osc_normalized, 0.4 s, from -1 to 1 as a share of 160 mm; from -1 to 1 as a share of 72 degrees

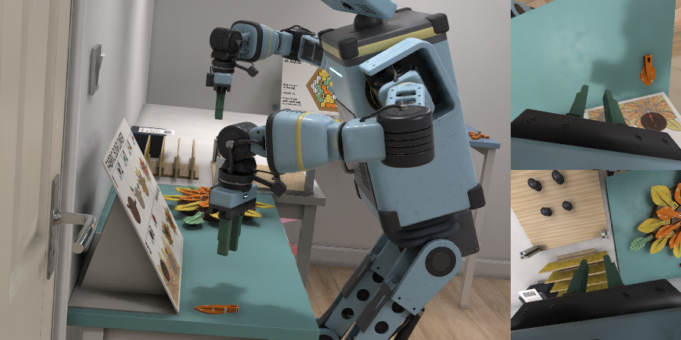R 404 -355 202, 0 0 -100, 1 100 0, 28. L 399 454 81, 1 0 -100, 49 87 0, 28. Base. Camera 513 1969 587, -10 -97 -22, -99 7 11

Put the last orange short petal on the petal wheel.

[0.000, 0.000, 0.000, 0.000, 0.000, 0.000, 0.48, 0.069, 0.612, -0.086, -0.008, 0.000, 0.369, 0.48, 0.000, 0.000, 0.000]
